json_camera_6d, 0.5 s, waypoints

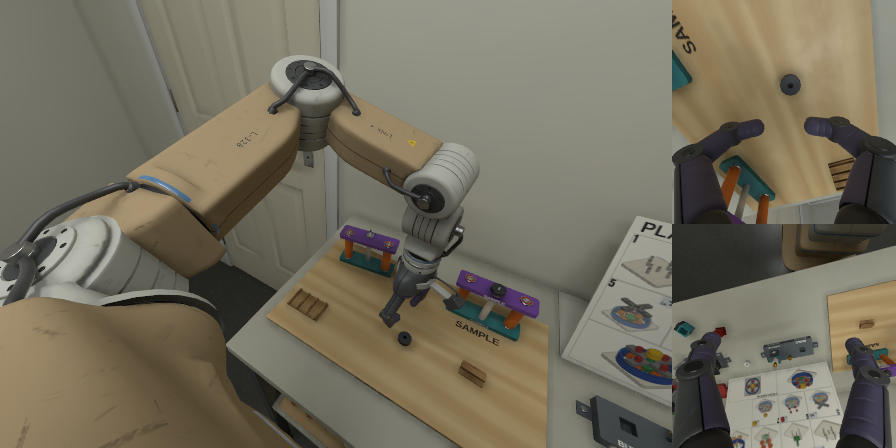R 388 217 110, 0 78 62, -67 -46 58, 126, tips 0 -74 146, 0 74 147. L 136 177 529, -1 78 63, -79 39 -48, 37, tips 0 27 130, 0 -26 130. Base. Head 48 39. Camera 548, 0 -78 -63
{"right": {"position": [0.388, 0.217, 0.110], "rotation": [-0.745, 0.416, -0.521, -0.667, -0.464, 0.583], "gripper": 0.126, "thumb": [0.000, -0.074, 0.146], "index": [0.000, 0.074, 0.147]}, "left": {"position": [0.136, 0.177, 0.529], "rotation": [0.618, 0.499, -0.608, -0.786, 0.385, -0.483], "gripper": 0.037, "thumb": [0.000, 0.027, 0.130], "index": [0.000, -0.026, 0.130]}, "base": [0.000, 0.000, 0.000], "head": [0.841, 0.673]}

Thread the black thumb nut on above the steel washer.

{"right": {"position": [0.388, 0.217, 0.110], "rotation": [-0.745, 0.417, -0.520, -0.667, -0.464, 0.583], "gripper": 0.126, "thumb": [0.000, -0.074, 0.146], "index": [0.000, 0.074, 0.147]}, "left": {"position": [0.142, 0.218, 0.533], "rotation": [0.604, 0.500, -0.621, -0.797, 0.377, -0.472], "gripper": 0.037, "thumb": [0.000, 0.027, 0.130], "index": [0.000, -0.026, 0.130]}, "base": [0.000, 0.000, 0.000], "head": [0.841, 0.673]}
